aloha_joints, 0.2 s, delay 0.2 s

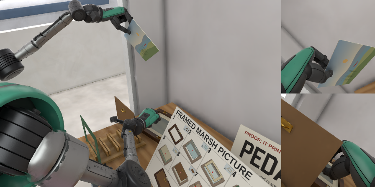R joints 32 24 -50 76 -34 -39 86, 646 -142 81, 59 2 -81, 80 -12 59, 20, tips 15 30 124, 24 64 125, 6 64 125, -10 40 66, -22 39 59. L joints 83 13 -53 73 44 -54 22, 663 -62 504, 49 -27 -83, -70 44 -56, 0, tips 14 -39 124, 24 -51 125, 5 -50 125, -10 -43 56, -22 -42 51. Torso joints 385. Base. Camera -153 -583 714, 76 46 -46, 48 -87 -8
[1.453, 0.221, -0.929, 1.280, 0.770, -0.934, 0.388, 0.00, 0.014, -0.039, 0.124, 0.024, -0.051, 0.125, 0.005, -0.050, 0.125, -0.010, -0.043, 0.056, -0.022, -0.042, 0.051, 0.556, 0.419, -0.873, 1.319, -0.594, -0.683, 1.507, 0.21, 0.015, 0.030, 0.124, 0.024, 0.064, 0.125, 0.006, 0.064, 0.125, -0.010, 0.040, 0.066, -0.022, 0.039, 0.059, 0.385, 0.000, 0.000, 0.000]

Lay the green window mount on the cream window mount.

[1.453, 0.221, -0.929, 1.282, 0.768, -0.936, 0.391, 0.00, 0.014, -0.053, 0.119, 0.023, -0.045, 0.123, 0.005, -0.042, 0.120, -0.011, -0.042, 0.056, -0.021, -0.041, 0.052, 0.521, 0.463, -0.859, 1.396, -0.553, -0.696, 1.502, 0.26, 0.015, 0.027, 0.124, 0.024, 0.066, 0.125, 0.006, 0.067, 0.125, -0.010, 0.041, 0.066, -0.021, 0.039, 0.059, 0.385, 0.000, 0.000, 0.000]
